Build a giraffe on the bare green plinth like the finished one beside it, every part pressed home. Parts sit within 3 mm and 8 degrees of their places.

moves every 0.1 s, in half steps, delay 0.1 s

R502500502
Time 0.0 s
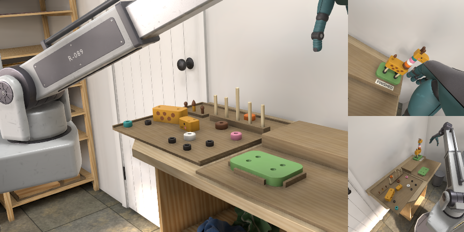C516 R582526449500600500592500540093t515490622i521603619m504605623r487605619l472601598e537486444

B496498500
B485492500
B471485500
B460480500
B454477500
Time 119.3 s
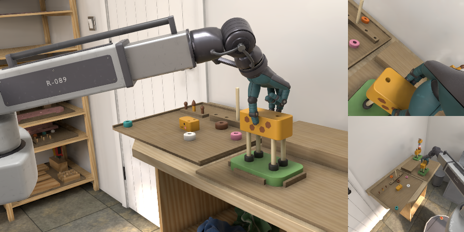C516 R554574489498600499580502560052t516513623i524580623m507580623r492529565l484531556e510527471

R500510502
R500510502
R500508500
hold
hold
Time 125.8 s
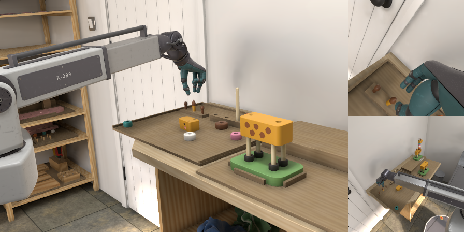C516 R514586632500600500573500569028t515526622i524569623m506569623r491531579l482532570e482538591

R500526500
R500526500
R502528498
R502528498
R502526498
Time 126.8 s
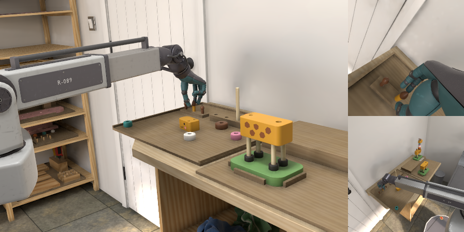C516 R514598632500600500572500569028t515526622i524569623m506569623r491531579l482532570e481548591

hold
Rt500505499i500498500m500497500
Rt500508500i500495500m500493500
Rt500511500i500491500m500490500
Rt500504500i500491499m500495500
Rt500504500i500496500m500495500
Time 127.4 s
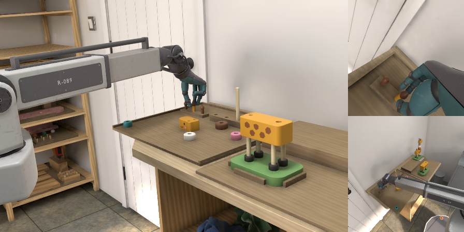C516 R514598632500600500572500569016t515533622i524564623m506563623r491531579l482532570e482548591

Rt500499500i500498500m501500500
hold
Rt500504498i499500500m500498499
Rt501510497i499498500m499494498r500499496l501499498
Rt501512496i499497499m499493497l502499496
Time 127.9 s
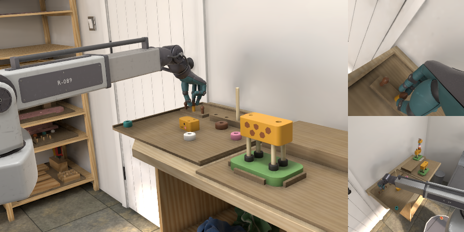C516 R514598632500600500572500569012t515533622i524559622m507562623r491531579l482532570e482548591

Ri499495499r501499496
Rm500493498r501499496l502500496
Rr500499496l501499496
Rr500499496l501499496
Rr500499496l501499496
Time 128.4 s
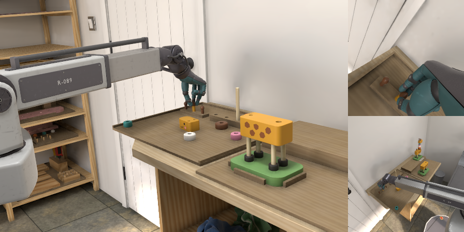C516 R514598632500600500572500569009t516535622i523559622m506560623r492530573l483531564e482548591

R500494498r500499496l501500496
R500484498t500510496r500499496
R503468495r500499496l500500498
R505452487r500499496l500500498
R509440465502504502500
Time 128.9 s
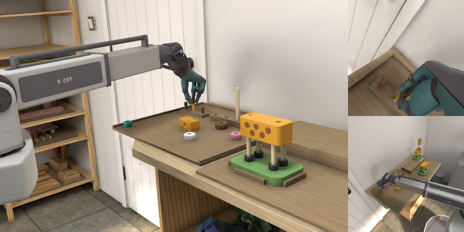C516 R514595632500600500572500569009t515535622i523559622m506560623r492528568l484530559e482545590

R515434438502506502500
R522438413500508500500i500497499r500501498
R528448393498510500500
R530456384500512500500t500512496i499496499m499492497r500501498
R528460381500512500500t500514495i499495499m499492496r500501497
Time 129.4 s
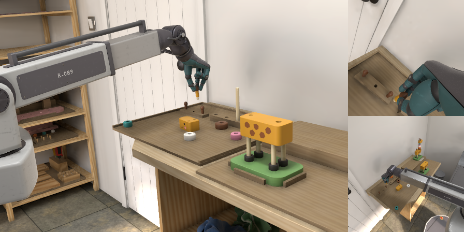C516 R518579614500600500576500565009t515535622i524558622m506560623r492528566l483530557e483532574

R528464379498510500500m499491496
R530466380498510502500
R531468378500512502500t501514495
R531470378500512500500
R531472378498512500500
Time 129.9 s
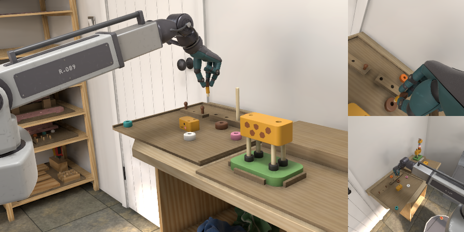C516 R526569582499600501582500557008t515535622i524558622m505559623r492529564l483531557e486524548

R531474378498512500500
R531476376498512500500
R531478376498512502500
R531480376498512502500
R531484376498512500500
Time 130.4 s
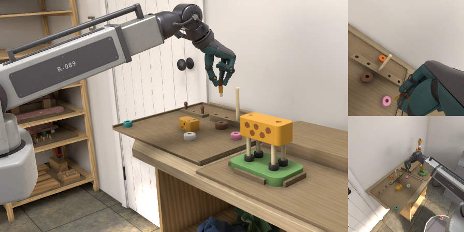C516 R533562549500600501588500547008t515535622i524558622m505559623r492529564l483530557e489518522

R531486376500512500500
R531488376500512500500
R530490382498512500500
R528492391498510500500
R522500409498508500500
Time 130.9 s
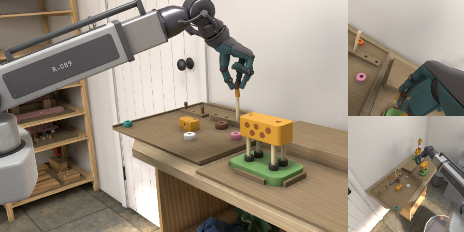C516 R541558516500600501593500537008t515535622i524558622m505559623r492529564l483530557e494516496

R518510430498508500500
R513514454
R509512473t499511496i499497499m500493497
R504508489t499509497i499498499m501494497
R503504496
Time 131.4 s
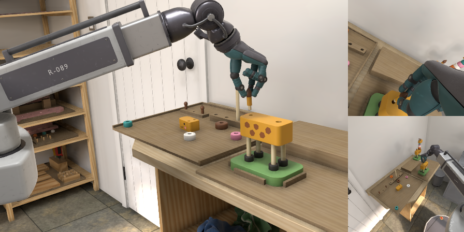C516 R545560499500600501595500533008t515535622i524558622m505559623r492529564l483530557e496517484

R502500498500502502500
R502500500
R502500500500500500500
hold
hold
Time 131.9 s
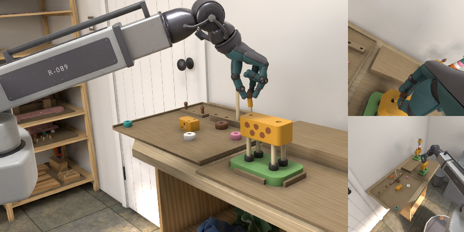C516 R545560498500600501595500532009t514535622i523558622m507560623r492529564l483530557e497517483

R504504501501500504500
R508508502505500507500
R508510502
R504510501502500502500
R500510502
